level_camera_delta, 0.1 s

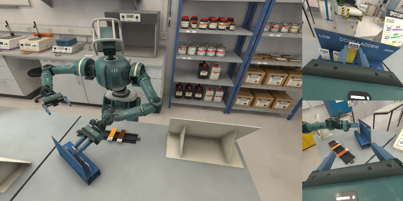R -561 583 743, 69 22 -69, -70 0 -71, 110. L -353 622 469, -58 28 -76, -79 0 61, 29. Base. Camera 751, 1 57 82, 100 -2 0

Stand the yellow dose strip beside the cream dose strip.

L500506500500500500492 B500500500
